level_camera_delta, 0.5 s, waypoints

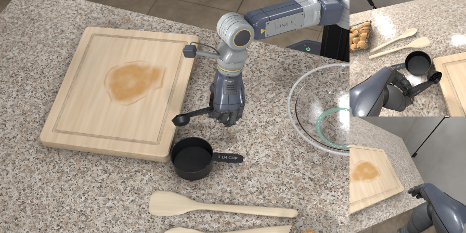R -179 1008 1338, 0 100 0, -93 0 -36, 96, tips 15 -12 123, 21 106 124, 4 106 125, -13 107 122, -28 104 102. L -28 1160 894, -28 90 34, -8 -37 93, 8, tips 15 -36 124, 21 -60 126, 4 -58 125, -12 -86 122, -26 -86 107. Camera 1264, -9 80 60, 99 11 0

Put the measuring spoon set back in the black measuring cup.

R500500500500500500500 L494490492526484497492t500497499i500502499m500500500r500500500l500500500
